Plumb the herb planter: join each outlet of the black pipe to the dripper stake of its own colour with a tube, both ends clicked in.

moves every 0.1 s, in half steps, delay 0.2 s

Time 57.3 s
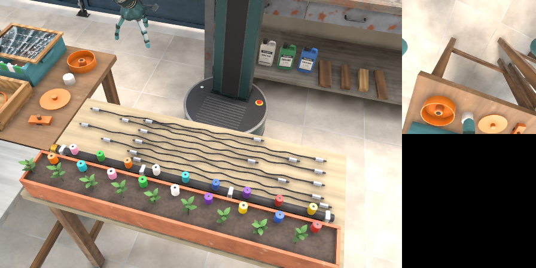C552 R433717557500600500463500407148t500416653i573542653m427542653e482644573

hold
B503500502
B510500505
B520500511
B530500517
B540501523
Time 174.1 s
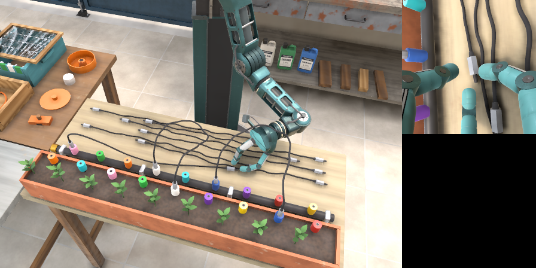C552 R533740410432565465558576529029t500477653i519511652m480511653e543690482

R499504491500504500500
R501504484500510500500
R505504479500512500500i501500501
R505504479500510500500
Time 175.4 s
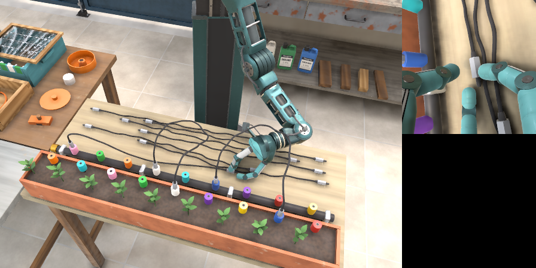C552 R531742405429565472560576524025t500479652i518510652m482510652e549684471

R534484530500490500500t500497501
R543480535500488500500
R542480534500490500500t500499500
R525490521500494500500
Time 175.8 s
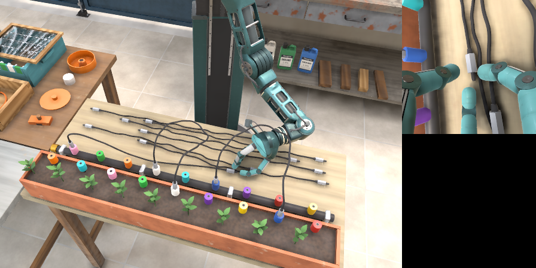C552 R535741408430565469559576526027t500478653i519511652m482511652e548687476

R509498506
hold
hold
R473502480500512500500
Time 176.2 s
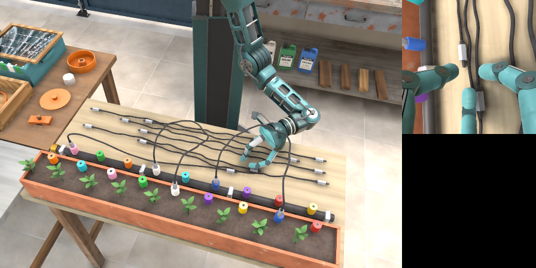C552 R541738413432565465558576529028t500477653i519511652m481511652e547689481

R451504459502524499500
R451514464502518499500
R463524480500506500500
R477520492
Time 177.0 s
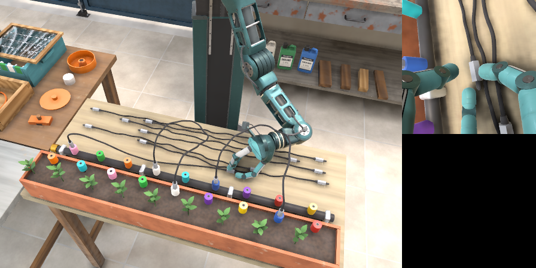C552 R530742406429565474561576522028t500477653i519511652m481511652e548684471

R496504478500488500500
hold
Ri501501501
R499502496
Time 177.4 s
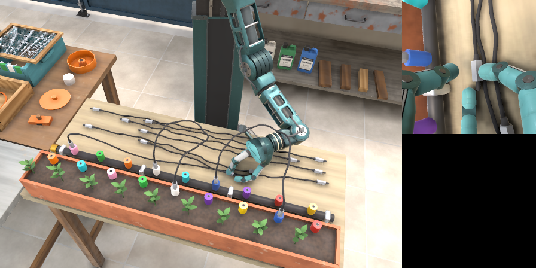C552 R529743402431565469559576527028t500477653i519511652m481511652e547685471

hold
R500502497
R505504496i502501501
R512504496
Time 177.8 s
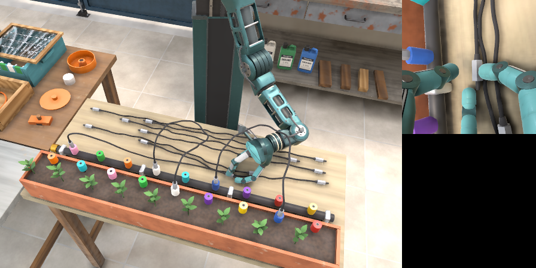C552 R529743401431565468559576528028t500477653i519511652m481511652e547685471

R518504497499498498500
R520506503
R518506514i502501502
R516506525i503502502
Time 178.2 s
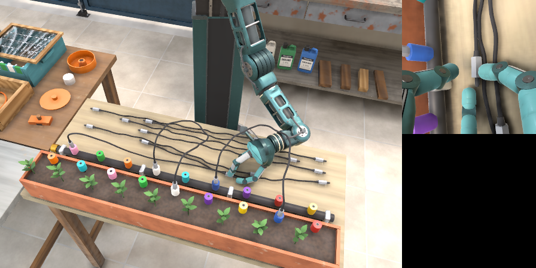C552 R531743401431565468558576528028t500477653i519511652m481511652e548684469

R512504533i504503502
R511502536i506503502
R510502537m499501500
R509502533i507504502
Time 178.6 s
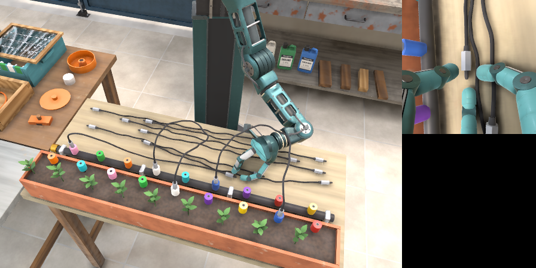C552 R534743405431565467559576528026t500477653i517510652m481511652e548685473

R505496521i507504502
R508488511i508504502
R529480513499504498500
R555474524i502501500
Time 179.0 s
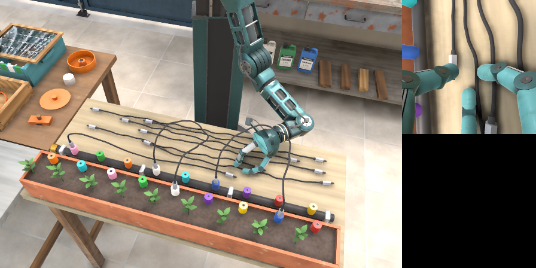C552 R536743411432565467559576528029t500477653i519511652m480512652e547688478

R570480545504492499500i497498499
R569492561509482496500i496498499
R559494561507480485500
R549488551500482470500i498499499
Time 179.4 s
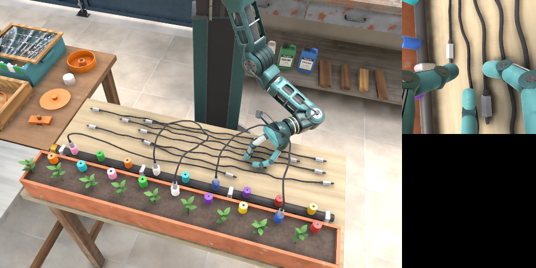C552 R546738416432566467559575529032t500477653i523514653m480512652e550688481

R543486535496488454500
R541488522492496441500
R539490513492504434500
R537490507491510433500
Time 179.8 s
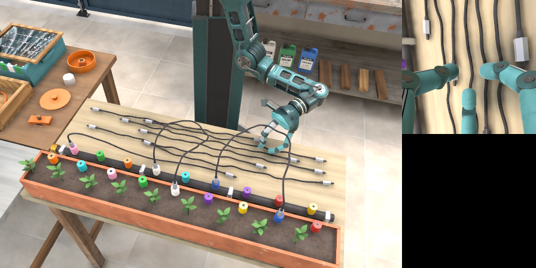C552 R559737427453578459569562538030t500477653i520512652m480512652e543693492

R532492504492514431500
R528496502495518432500
R526496501496520434500
R524496502497522435500
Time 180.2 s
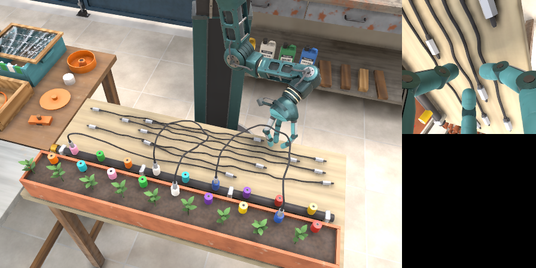C552 R568735429493589454593522529030t500477653i520512652m480512652e535695497

R524498505503526436500
R524498505506528436500
R522498506507530438500
R521498509510532439500
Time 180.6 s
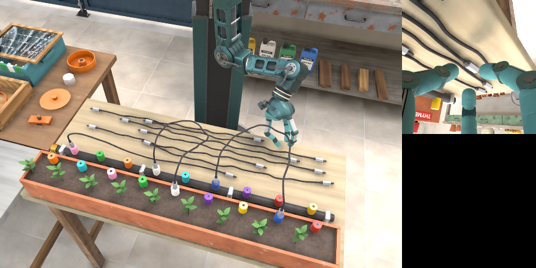C552 R575734429528582451596475512030t500477653i520512652m480512652e527696502

R520498510514532441500
R519498509518534443500
R517498510522536445500
R518498511524536445500
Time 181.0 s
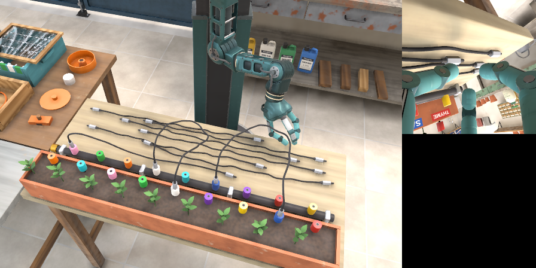C552 R580733431550567446575435489030t500477653i520512652m480512652e521697507

R517498510527536446500
R514498509530536449500
R514498512531538450500
R514498512534538451500
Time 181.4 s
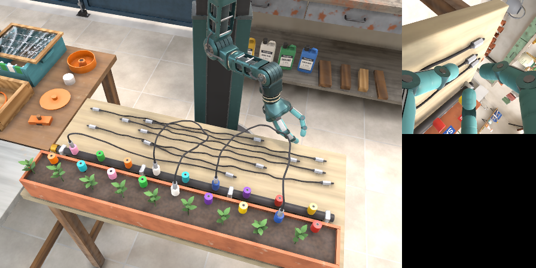C552 R584732433560554440536416460030t500477653i520512652m480512652e517696512

R511500509535536453500
R510500507536534454500
R509500509539534455500
R506500508540536456500
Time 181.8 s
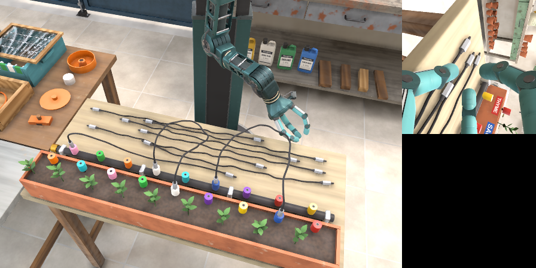C552 R587732435560546435490424436030t500477653i520512652m480512652e515696516

R506498505541536458500
R505498504543534457500
R502500503544534458500
R501498502544534458500
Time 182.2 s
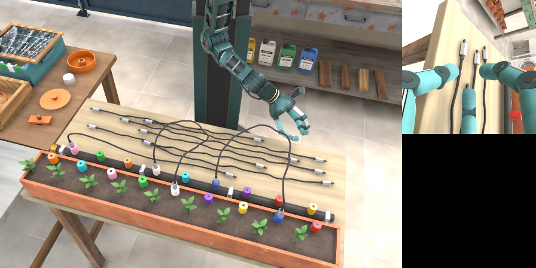C552 R589731436557546432449455427030t500477653i520512652m480512652e514695519

R500498500545534460500
R496500498542530462500
R497500500525518477500
hold
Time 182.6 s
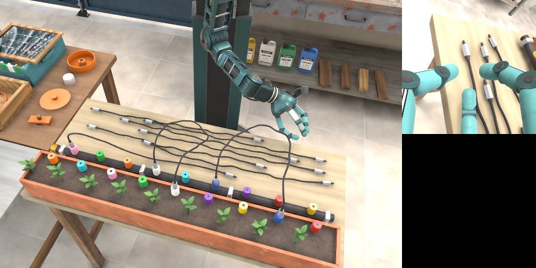C552 R589731436555551434423499436030t500477653i520512652m480512652e514695522

hold
R500500500
R499500498503502498500
R495500496520514483500
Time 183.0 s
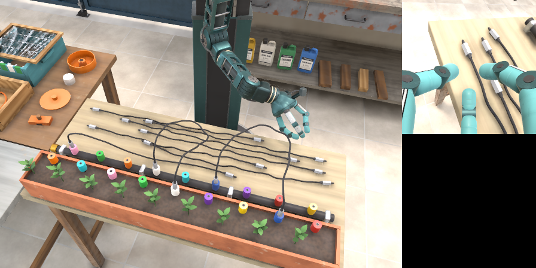C552 R589731436555552435419514443030t500477653i520512652m480512652e514695522

R493500493536528469500
R490504493545534463500
R486504491546534462500
R482504486547534463500
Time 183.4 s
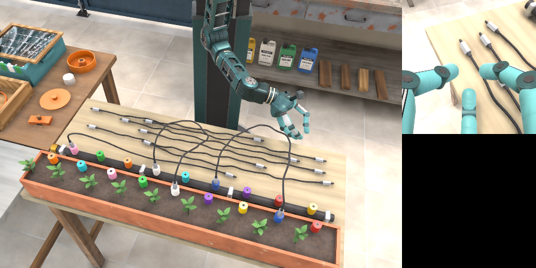C552 R587732435555556437416537459030t500477653i520512652m480512652e514695523

R478506484547534463500
R474506482546536462500
R469508478545538463500
R462508471542540462500
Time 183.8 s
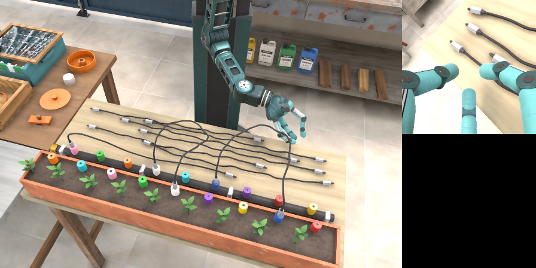C552 R583733433556561444426568499030t500477653i520512652m480512652e515694524

R455510466540540463500
R445514461540544466500
R433516455538548467500
R417516444534548468500
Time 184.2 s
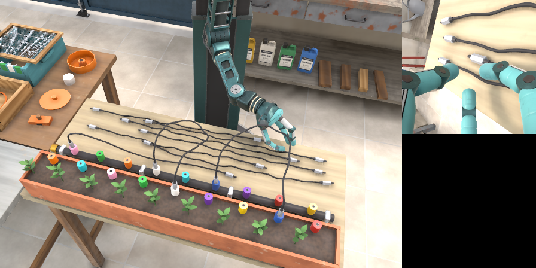C552 R574735426558561446455579541030t500477653i520512652m480512652e516694525

R403514432526548471500
R394510426516542481500
R388508428507532493500
R387506446501516504500
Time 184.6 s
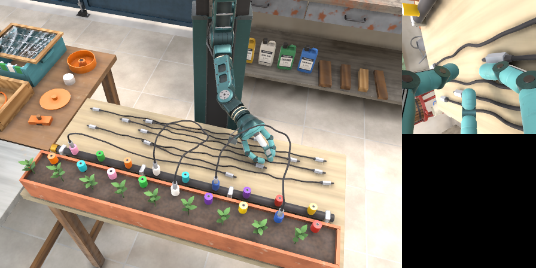C552 R555738414553561441493573568030t500477653i520511652m480512652e521695523

R393504469497500512500i502501501
R411502493493490517500
R431500508492484520500
R453500514491482521500
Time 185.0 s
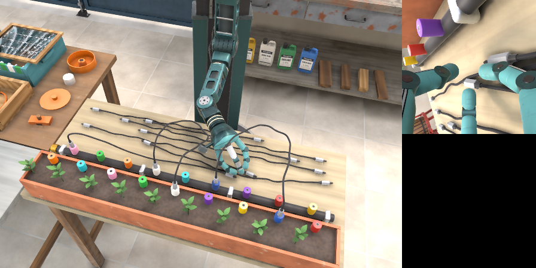C552 R531739404546562437496573568029t500477653i520511652m480512652e524696514

R469498512490482520500
hold
R496500501498496504500
hold
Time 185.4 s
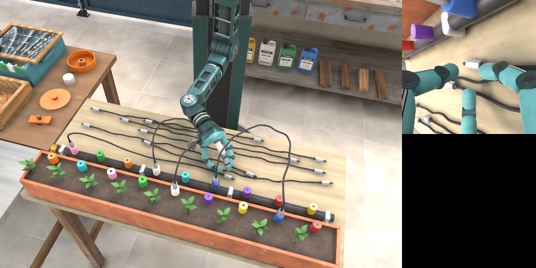C552 R522739407545564438477575562030t500477653i520511652m480512652e523697509

hold
R499506481491486511500
R497512465485474521500
R500518470489480515500
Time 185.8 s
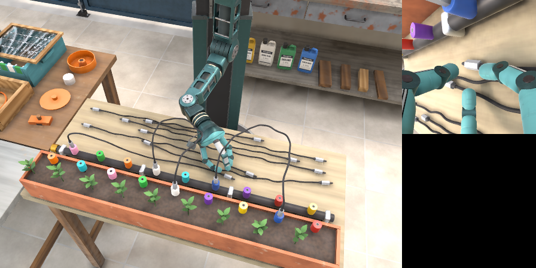C552 R522740407545565438475575560030t500477653i520511652m480512652e523697508

R505520484
R505512494
Rt500503500i498499500m502499500
R502504499t500504499i496497499m503498499
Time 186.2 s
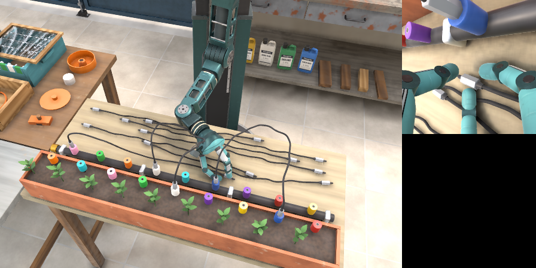C552 R522743401546565439461576552029t500477653i520511652m481511652e518696500

R500506497t500514494i483490491m515491492
Rt500504500i497498500m502499501
Rt500501502i503502503m496502503
R500502500t500499503i507504503m493504503
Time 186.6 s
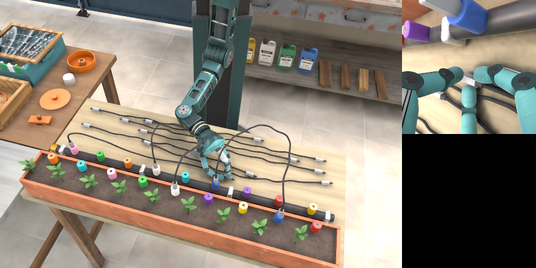C552 R522744401546565439461576552010t500486649i511506649m488507649e518696500

Rt500504499i495497498m504498499
Rt500505497i491495496m506497498
Rt500505497i491495496m507496498
Rt500504498i492495496m507496497
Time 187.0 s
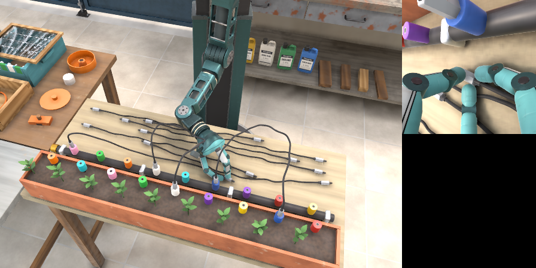C552 R522744401546565439461576552011t500487651i513508651m488507650e518696499

Rt500503499i492495496
Rt500503499i490494496m508495496
Rt500503499i489494495m510494495
Rt500504498i488493493m511494494
Rt500504498i487492492m513493493
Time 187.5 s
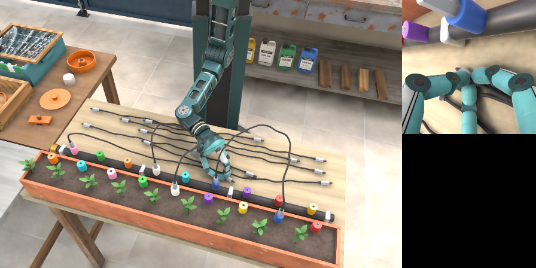C552 R522744401546565439461576552005t500493649i511506651m489506650e518696500

Rt500504498i486492491m514492492
Rt500504498i485491491
Rt500504498i484491490m516491491
Rt500505498i483490490m517490490
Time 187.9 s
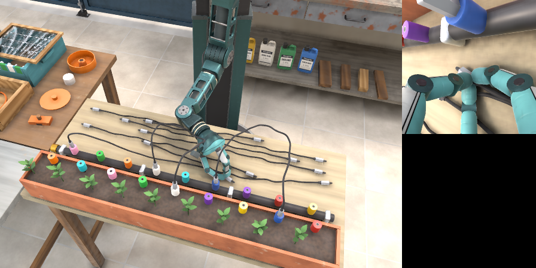C552 R522744401546565439461576552003t500496647i511506651m490506650e518696500

Rt500506497i482489489m518490489
Rt500507496i480489487m519489487
Rt500507495i479488486m520488486
Rt500508495i478487485m521488485
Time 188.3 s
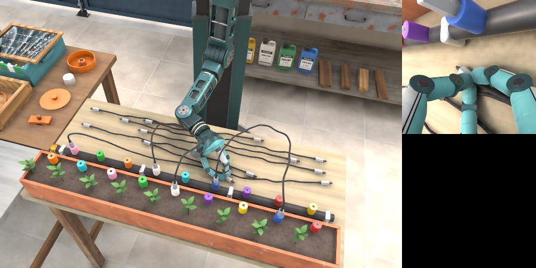C552 R522744401546565439461576552001t500497647i510506651m490506651e518696500

Rt500508495i477487484m522487484
Rt500509495m523487484
Rt500509494i476486482m524486483
Rt500510493i475485481m525486481
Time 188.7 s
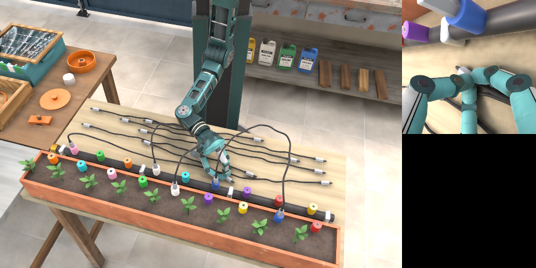C552 R522744401546565439461576552000t500498647i510506651m490506651e518696500

Rt500511493i474485480m526485481
Rt500511492i473484479m526485479
Rt500512492i472484478m527484479
Rt500513491i471483477m528484477
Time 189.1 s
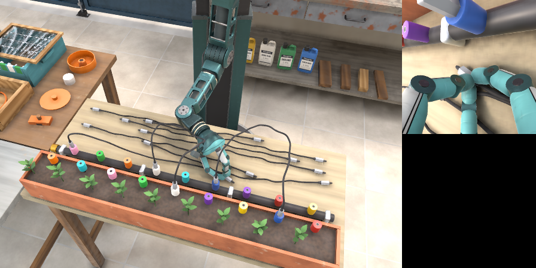C552 R522744401546565439461576552000t500498647i510506651m490506651e518696500

Ri470483476m529483477
R500500500502502499500t500514490i470482475m529483475
R502490503506508491500i469482474m530483475
R507480510511514482500t500515489i468481472m531482473
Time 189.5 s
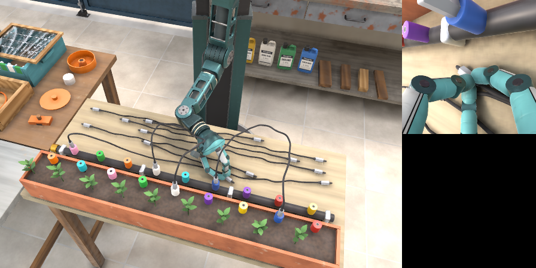C552 R522744401546565439461576552000t500499646i510506651m490506651e518696500

R517482530522518469500
R526490556529516459500t500516488i466481470m532481471
R513496589532502462500i466480469m533481470
R492498612527490473500t500517487i465480468m534480469
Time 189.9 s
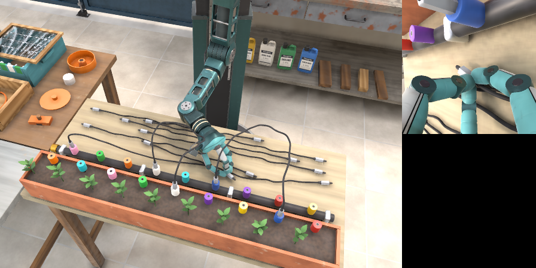C552 R524741404549564441477575562000t500499646i510506651m490506651e521697505

R470498616515482487500t500518487i464479467m534480468
R452494607504480499500t500518486i464479466m535480467
R426490596497486510500i463479464m536479465
R402488583492492520500t500519485i462478463m537479464
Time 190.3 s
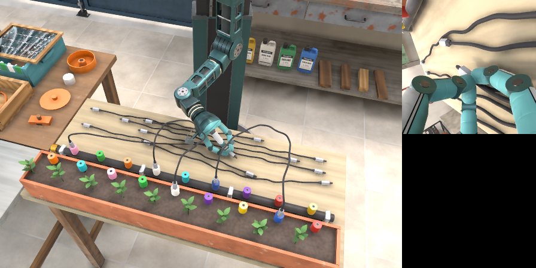C552 R524740426564561454489566574000t500500646i510506651m490506651e527696512

R383484563491498531500
R371476544492500540500t500520484i461478461m538478462
R364466524499502550500t500521483i461477459m538478460
R364458510505504558500
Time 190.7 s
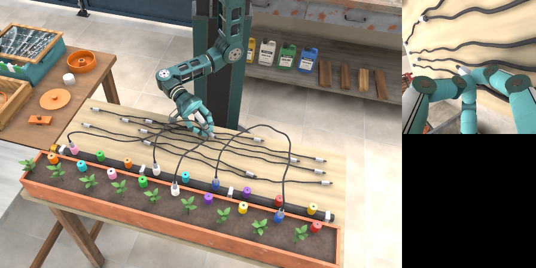C552 R505737445558568455476567570000t500500646i510506652m490506651e526697508

R369450496507500564500t500522482i460477457m539477458
R378444482507494567500t500522481i459476456m540477457
R393442462505486568500t500523481i459476455m540477456
R407442444505476568500t500523480i458476454m541476455
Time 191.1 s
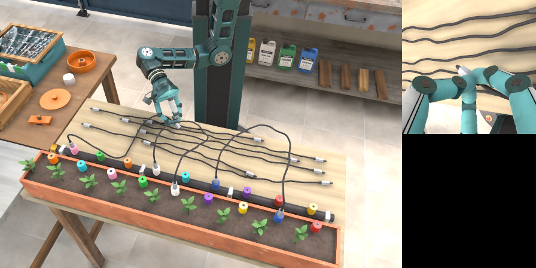C552 R475729448526586456453551572000t500500646i510506652m490506651e515696504

R427440427505470565500t500524479i458476452m541476453
R442440413506466562500i457475451m542476452
R455440404507462561500t500525478i457475450m542476451
R462440397509462560500t500525477i457475448m543475449
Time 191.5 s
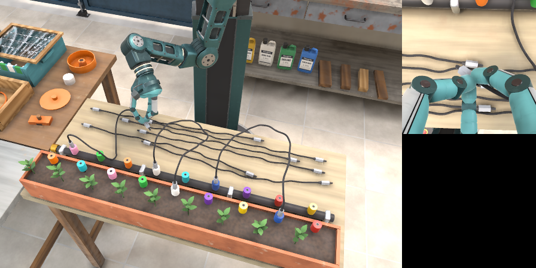C552 R453717437487591461425516564000t500500646i510506652m490506651e502694497

R467440390511462559500t500525477i456475447
R473442388512462558500t500526476i456474446m543475447
R479452389518462556500i455474445m544475446
R482464394523462552500
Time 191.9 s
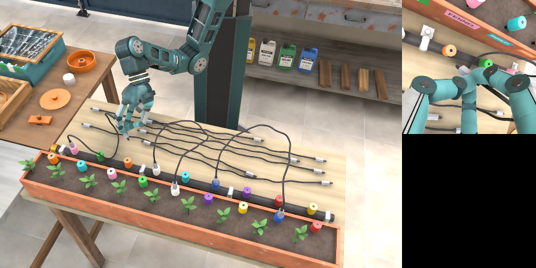C552 R443703415458582460412474539000t500501645i510506652m490506651e493688481

R489488414528464542500
R496512436530468528500
R497532462525476514500
R498540484518484504500
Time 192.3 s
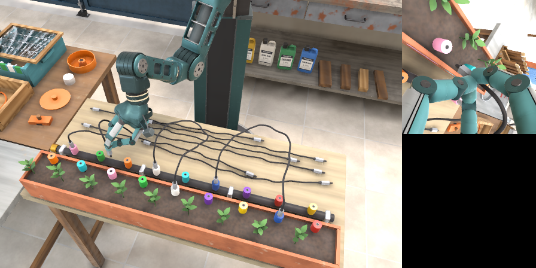C552 R438696393442570459421438507000t500502644i510506652m490506651e491679464

R499528496510492500500
R500510500
hold
hold
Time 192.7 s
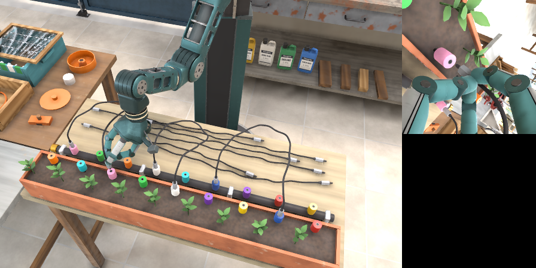C552 R438702387443572461426434487000t500502644i510506652m490506651e491675458

hold
hold
hold
R500508500504500505500
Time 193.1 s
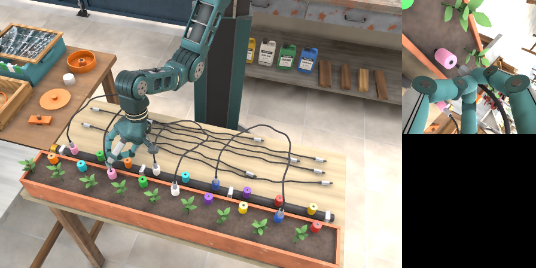C552 R438703388443572461426434487000t500502644i510506652m490506651e491675458

R501516502507500510500
R503516500506500508500
R502514499
R500512500
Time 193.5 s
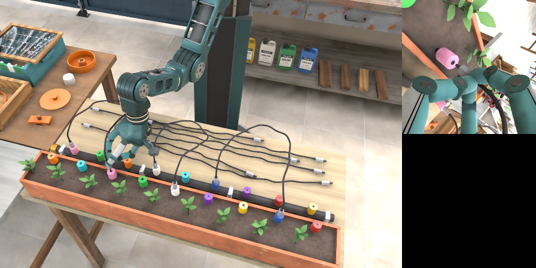C552 R438704388440571463428432485000t500502644i510506652m490506651e492676458

R501512502
R501514502
R501516502
R502520503
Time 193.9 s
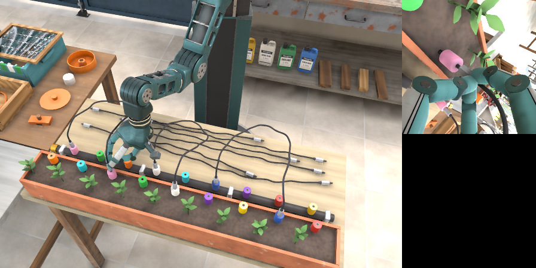C552 R438707388439571464429431485000t500502644i510506652m490506651e493676459

R502524503
R502524503
R502528503
R502532503
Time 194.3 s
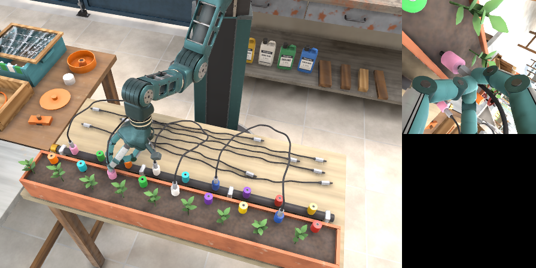C552 R438708388439570463430430486000t500502644i510506652m490506651e493677460

R502536503505500496500
R502536503
hold
hold
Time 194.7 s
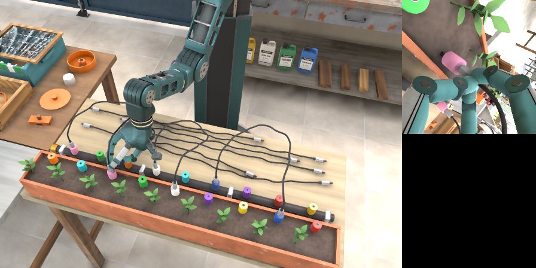C552 R439709388438569462431429486000t500502644i510506652m490506651e494678460

hold
R501512502503500498500t500524479m544475447
R501500502500500500500t500516488i462478462m537479463
R502496503t500494502i486492489m514492490
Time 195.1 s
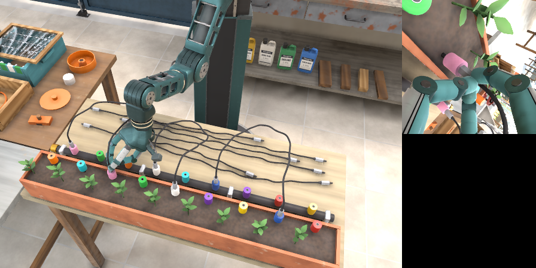C552 R438709388438568462431429486000t500502644i510506652m490506651e494678460

R507494507t500477508i507504500m493504500
R527486520t500476508i511506501m489506501
R550478535497502500500i512507501m488507502
R567472541490504500500i506504501m493504502
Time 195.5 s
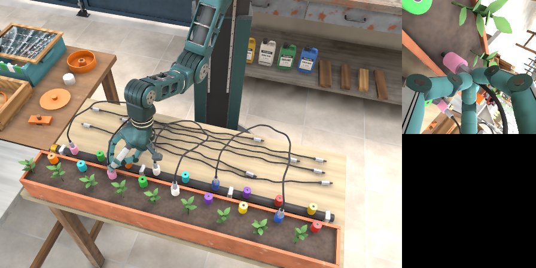C552 R439709389438569462431429486009t500489649i512507651m489507650e495679461

R579470544480506497500
R597472548472506488500m501500500
R610476553468506479500i499499500
R621486558472500471500
